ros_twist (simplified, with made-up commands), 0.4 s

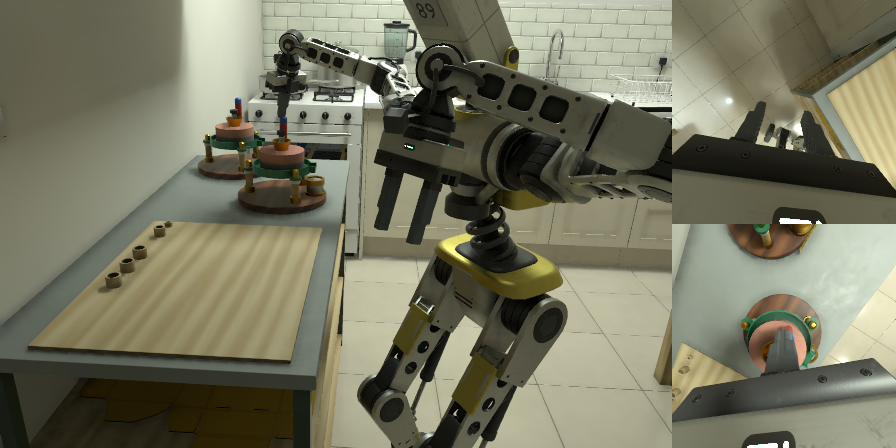R 157 -717 261, 5 -25 -97, -98 -21 0, 0. L 397 282 294, 30 6 -95, 21 -98 0, 50. Base. Camera 797 861 575, -43 -82 -37, -89 46 2

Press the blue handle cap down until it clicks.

right_twist: {linear: {x: -0.003, y: 0.015, z: 0.060}, angular: {x: -0.02, y: 0.00, z: 0.00}}
right_gripper: {position: 0.040}
left_twist: {linear: {x: 0.000, y: 0.000, z: 0.000}, angular: {x: 0.00, y: 0.00, z: 0.00}}
left_gripper: {position: 0.050}
cmd_vel: {linear: {x: 0.000, y: 0.000}, angular: {z: 0.000}}
